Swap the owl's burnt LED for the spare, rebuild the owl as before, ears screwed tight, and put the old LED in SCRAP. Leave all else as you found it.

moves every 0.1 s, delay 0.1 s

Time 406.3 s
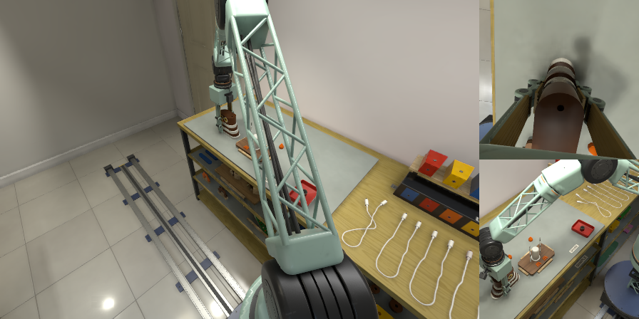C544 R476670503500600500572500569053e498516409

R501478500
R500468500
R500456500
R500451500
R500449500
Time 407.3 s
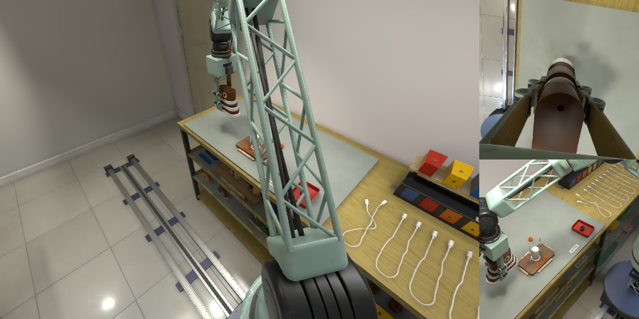C544 R477633502500600501572500569053e501499398

hold
hold
hold
R500498500
hold
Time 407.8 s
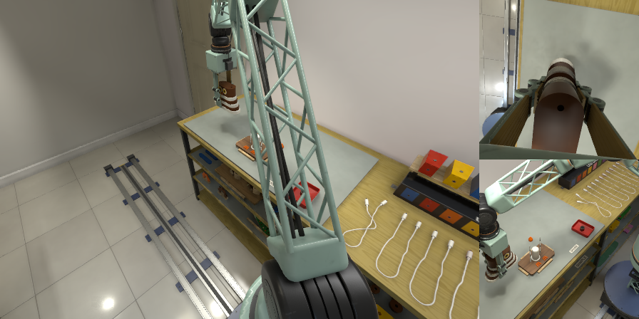C544 R477630502500600500572500569053e501498397

R502498498
R505498494
R511497487
R518497480
R526498472
R532497466
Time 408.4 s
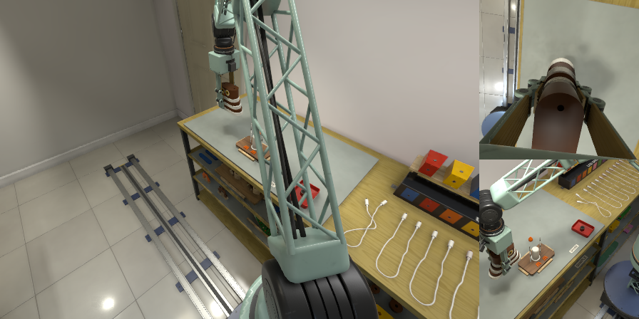C544 R483630496499600501572499569053e506490391

R536497462
R538497460
R538498460
R536498461
R532498466497500498500
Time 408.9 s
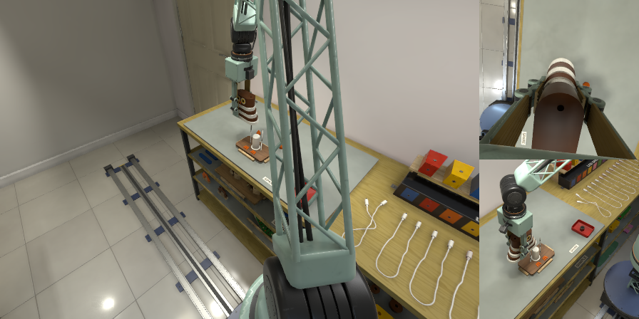C544 R501630477498600502572499569053e515478379

R526497472
R518500481
R509502490
R504504496
hold
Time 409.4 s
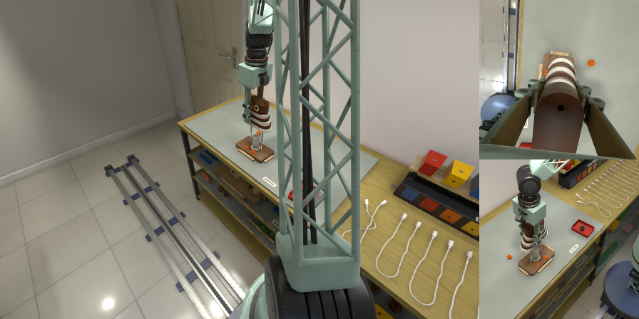C544 R513631464499600501572500569053e522471372

hold
hold
hold
R500500500
R500502500
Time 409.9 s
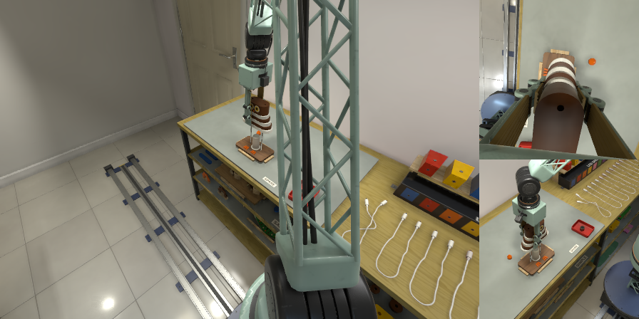C544 R514632464500600500572500569053e521472373

R500503500
R500503500
hold
hold
hold
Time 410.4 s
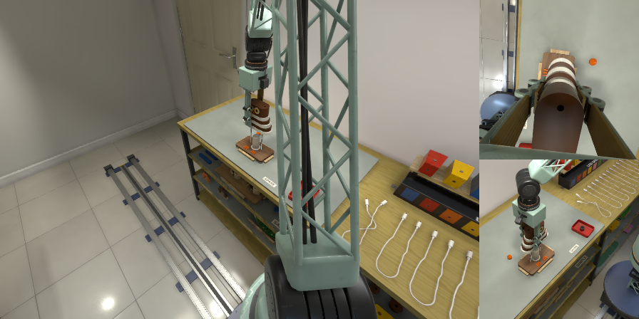C544 R514634464500600500572500569053e521473374

hold
R500504500
R500510500
R500517500
R500520499
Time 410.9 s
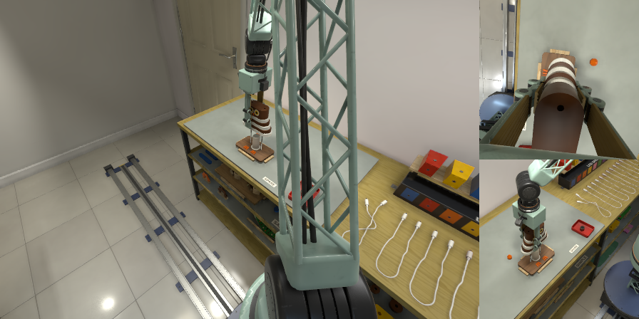C544 R514638464500600500572500569053e521474377

R500523500
R500523499
R500522499
R500522500
R500522500
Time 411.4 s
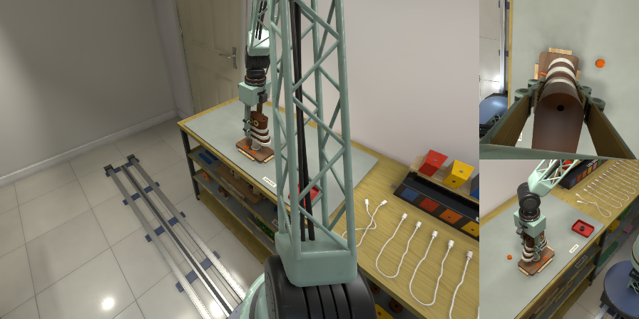C544 R514651464500600500572500569053e521480382

R500522500
R500521500
R500518500
R500512500
R500507500
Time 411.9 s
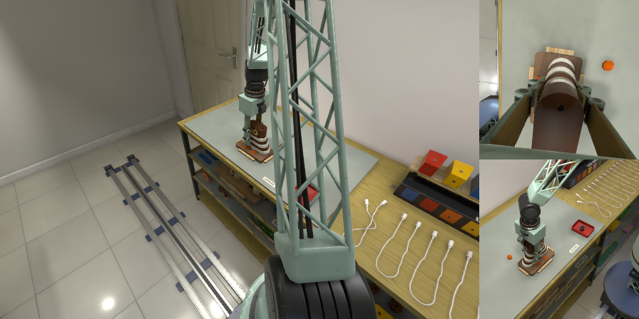C544 R514664464500600500572500569053e520487390

hold
hold
hold
R500500500500500500522
hold
hold
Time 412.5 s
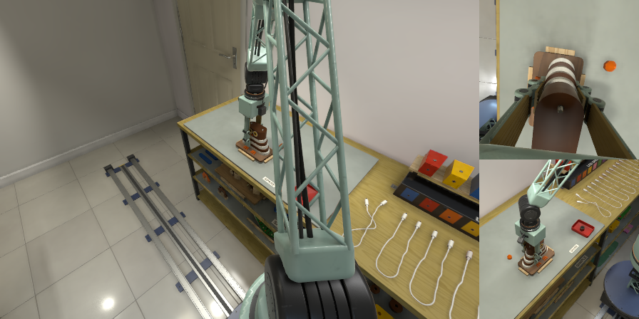C544 R514665464500600500572500569053e520487391

hold
hold
hold
R500499499
R500495499500497500500
R500488500500494500500
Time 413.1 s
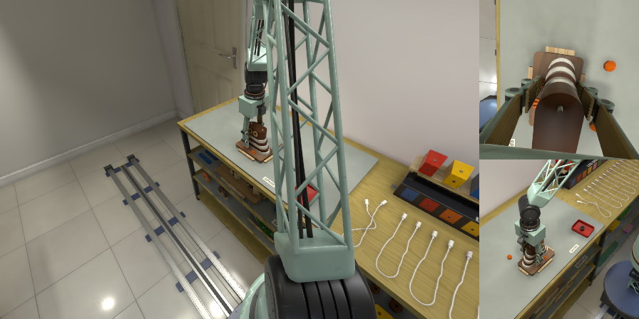C544 R514664464500600500572500569075e520487390

R500476500500490500500
R500465500500486500500
R500455500500481500500
R500450500499478500500
R500449499499478500500
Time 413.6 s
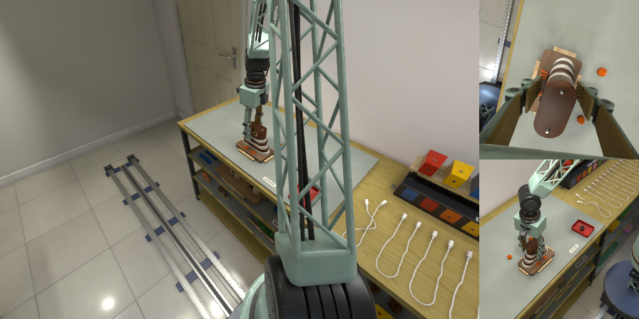C544 R514649464500600501554499584075e521479382

R501453502499479500500
R503463507499480500500
R506473516499480500462
R511486530499479499500
R516494543499478499500
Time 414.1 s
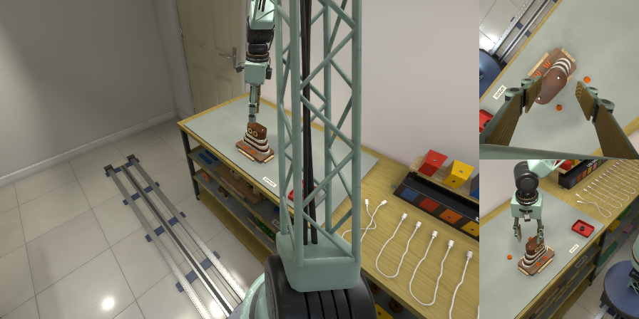C544 R515626467500600501516499599075e522471372

R517501549499477500500
R517505546500477500500
R514514537502479500500
R509524525502480500500
R504534513502480500500
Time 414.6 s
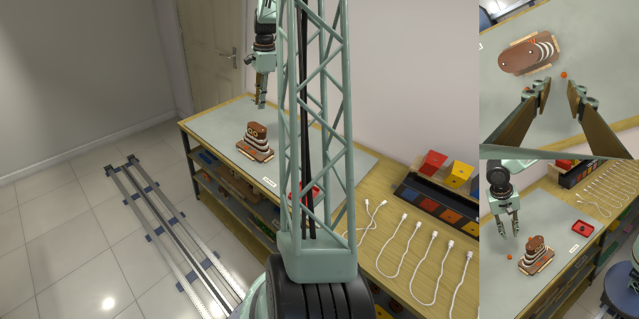C544 R523626490500600498474502597037e526484388

R501545505502480500500
R501551500502479500500
R500552500502478500500
R500546499502481500500
R500537499502485500500
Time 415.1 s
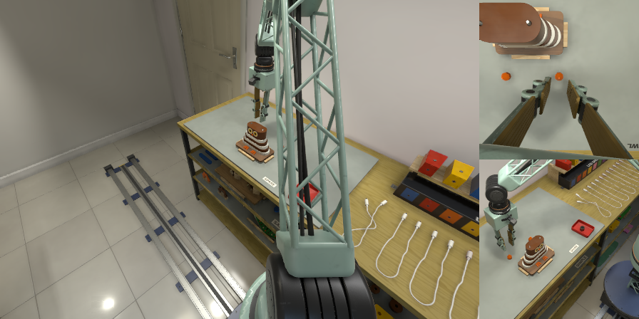C544 R524650493500600499438501578037e527496399

R500525500501489500500
R500515500501494499500
R500506500501497499500
hold
hold
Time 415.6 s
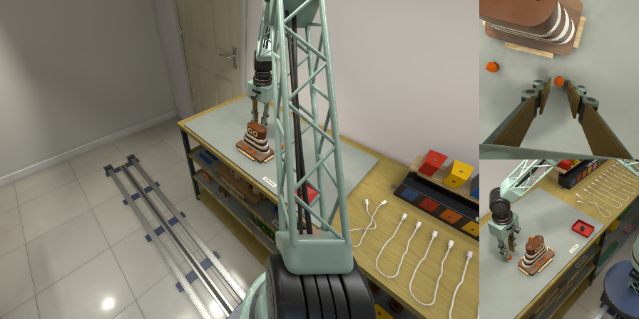C544 R524662493500600500424500565037e526501403

hold
R500504500500501500500
R500509500
R500515500
R500518500
R500517500
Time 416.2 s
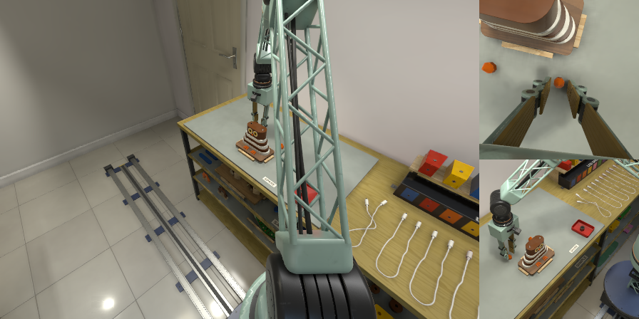C544 R524667493500600500425500566037e526504405

R500512500
R500505500
hold
hold
R500499500500500500481
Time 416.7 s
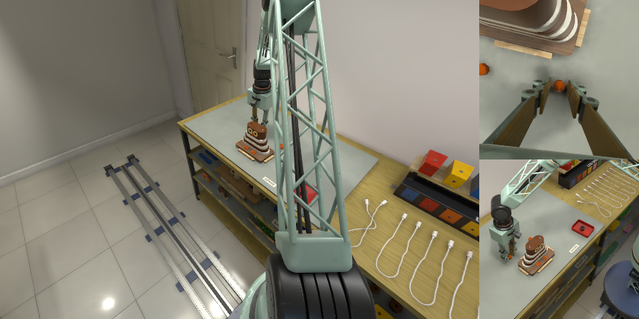C544 R524671493500600500425500566037e526506407

hold
hold
hold
hold
R500500500500500500493
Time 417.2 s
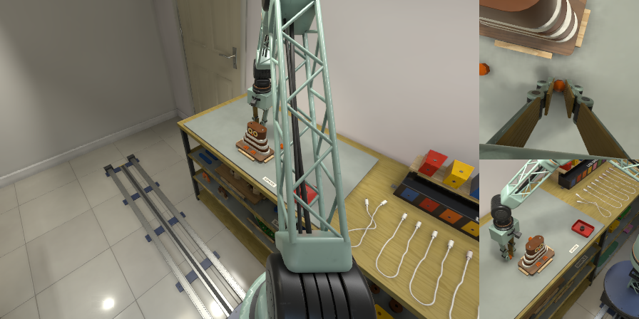C544 R524671493500600500425500566023e526506407

R500500500500500500504
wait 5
R500495500
R500488500500498500500
R500477500500495500500
R500467500500493500500
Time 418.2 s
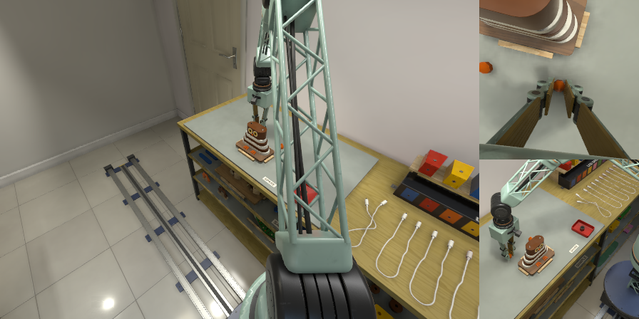C544 R524666493500600501422500563023e526503404

R500457500499490500500
R499449499499488500500
R498447496499487500500
R496448491499486500500
R492456482499486500500
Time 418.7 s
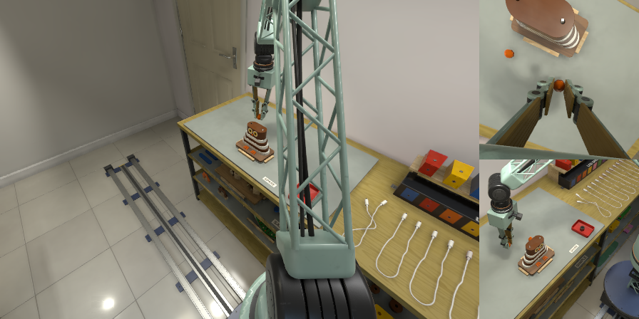C544 R524642492500600501411500546023e526492395

R487466472498485500500
R482480463499485500500
R480493457498487500500
R482502459498489500500
R485507466498490501500
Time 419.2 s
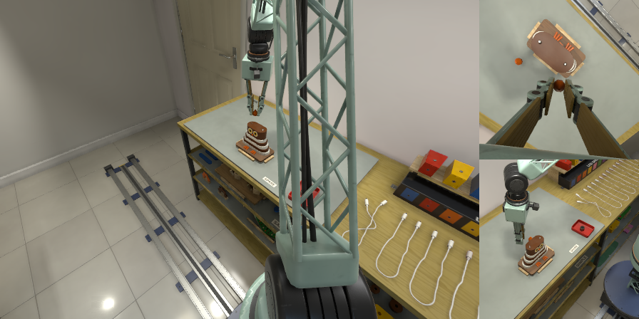C544 R516629474501600502402500521023e523476379

R490509479498493501500
R495509490498495501500
R498506497
hold
hold
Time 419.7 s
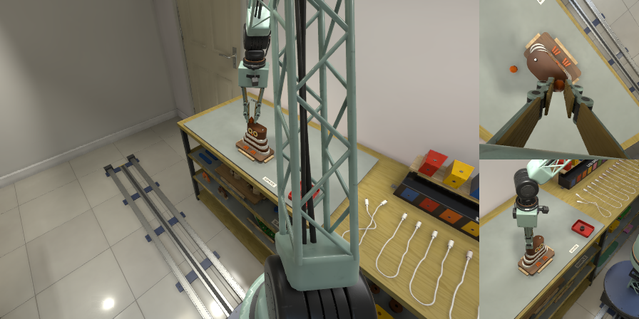C544 R512633466500600500401500511023e521473375

hold
R500502501
R500503501
R500504500
R500504500
hold
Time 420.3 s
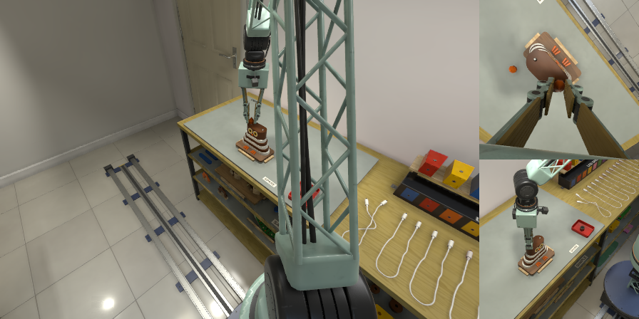C544 R512634466500600500401500511023e521474375

R500501500500500499500
hold
hold
R500501500500517500500
R500501500500535500500
